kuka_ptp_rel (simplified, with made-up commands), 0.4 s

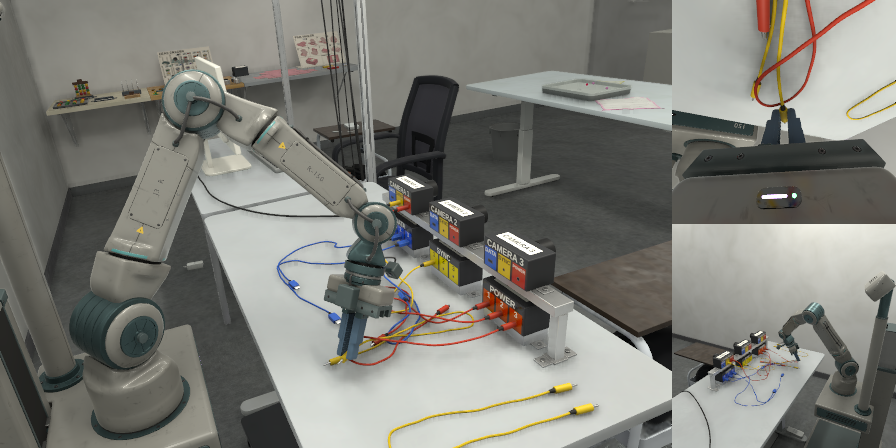R joints -33 32 -51 116 5 62 129, 409 -111 54, -39 -23 -89, 50 -87 0, 10. Torso joints 344. Base. Camera 167 -804 609, 30 87 -40, 93 -37 -9

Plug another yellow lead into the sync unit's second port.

PTP_REL {A1 -7.55, A2 -6.89, A3 2.73, A4 -4.97, A5 -11.77, A6 2.01, A7 -11.65}
GRIP(0.0)
